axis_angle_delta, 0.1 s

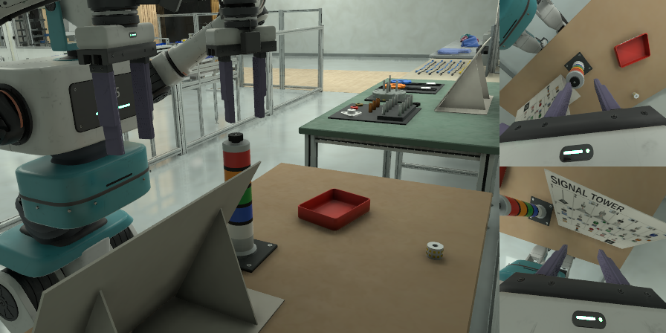R 366 -190 1087, 0 0 -100, 16 -99 0, 76. L 415 86 1070, 0 1 -100, 54 84 1, 56. Base. Camera 837 -693 1265, -45 83 -33, 89 46 -4

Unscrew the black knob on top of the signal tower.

right position: 0.0 0.0 0.0; rotation: -0.54 0.67 -0.52 0.2
left position: -1.2 -1.7 -1.8; rotation: -0.16 0.03 -0.99 4.4
base: 0.0 0.0 0.0
